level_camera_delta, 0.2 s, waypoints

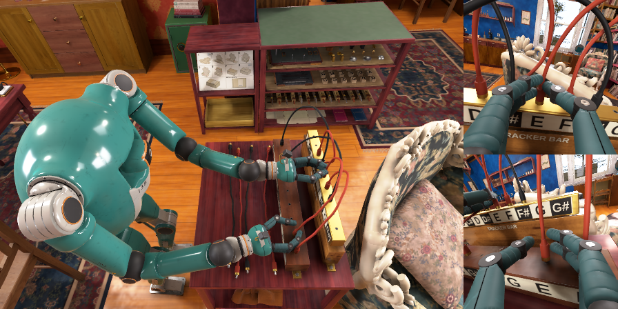R 142 792 367, 95 8 32, 30 18 -94, 20, tips 0 -18 146, 12 17 147, -12 21 146. L 247 713 532, 100 0 -2, -2 -10 -99, 2, tips 0 11 146, 12 -5 147, -12 -12 146. Base. Camera 888, -5 76 65, 100 6 0

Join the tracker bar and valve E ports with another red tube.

R505502497498500508505t500500500i500500500m500511501 L501502500500500499498t500492497i500506497m500504499 B500500500
